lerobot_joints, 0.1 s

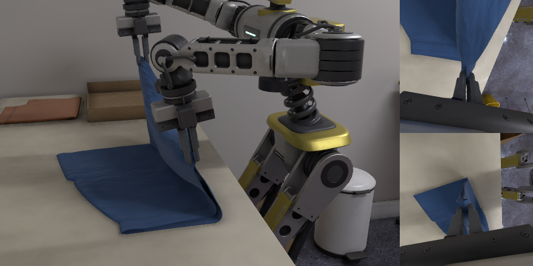R joints 111 27 -91 98 -66 97 -17, 395 -72 1041, -8 0 -100, -100 0 8, 10. L joints 109 73 -109 109 101 -97 -56, 362 353 930, -18 0 -98, -98 1 18, 5. Torso joints 360. Base. Camera 568 1192 1291, -24 -91 -34, -97 26 0
{"right_j1.pos": 111.2, "right_j2.pos": 26.9, "right_j3.pos": -90.8, "right_j4.pos": 98.3, "right_j5.pos": -65.7, "right_j6.pos": 97.1, "right_j7.pos": -17.3, "right_grip.pos": 9, "left_j1.pos": 109.2, "left_j2.pos": 72.7, "left_j3.pos": -108.5, "left_j4.pos": 108.6, "left_j5.pos": 101.1, "left_j6.pos": -96.7, "left_j7.pos": -55.7, "left_grip.pos": 4, "t1.pos": 360.5, "forward.pos": 0.0, "left.pos": 0.0, "turn_left.pos": 0.0}

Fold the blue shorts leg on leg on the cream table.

{"right_j1.pos": 109.6, "right_j2.pos": 26.0, "right_j3.pos": -91.6, "right_j4.pos": 95.3, "right_j5.pos": -67.1, "right_j6.pos": 96.8, "right_j7.pos": -20.0, "right_grip.pos": 6, "left_j1.pos": 108.1, "left_j2.pos": 70.8, "left_j3.pos": -108.7, "left_j4.pos": 106.2, "left_j5.pos": 101.3, "left_j6.pos": -96.3, "left_j7.pos": -56.2, "left_grip.pos": 3, "t1.pos": 360.5, "forward.pos": 0.2, "left.pos": 0.0, "turn_left.pos": 0.0}
